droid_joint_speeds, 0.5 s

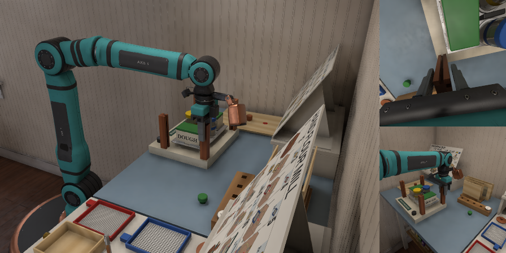R joints 12 -3 100 0 83 12, 615 -115 129, 0 0 -100, 40 92 0, 38. Base. Camera 674 -1053 616, -10 89 -44, 99 11 -2

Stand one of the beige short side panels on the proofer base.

[0.01, 0.02, -0.25, 0.00, 0.22, 0.09, 0.66, 0.000, 0.000, 0.000]
